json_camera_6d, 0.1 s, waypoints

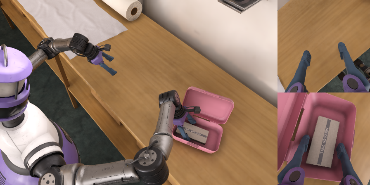R 233 171 1053, 51 68 52, -41 73 -55, 82. L -135 -135 1142, 60 37 71, 21 78 -58, 82. Camera 970, 0 -60 -80
{"right": {"position": [0.233, 0.171, 1.053], "rotation": [0.755, -0.071, -0.652, -0.406, 0.729, -0.550], "gripper": 0.082}, "left": {"position": [-0.135, -0.135, 1.142], "rotation": [0.774, -0.499, -0.390, 0.211, 0.784, -0.583], "gripper": 0.082}}

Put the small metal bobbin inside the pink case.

{"right": {"position": [0.224, 0.147, 1.021], "rotation": [0.755, -0.071, -0.652, -0.406, 0.730, -0.550], "gripper": 0.082}, "left": {"position": [-0.136, -0.135, 1.142], "rotation": [0.778, -0.502, -0.378, 0.221, 0.781, -0.584], "gripper": 0.082}}
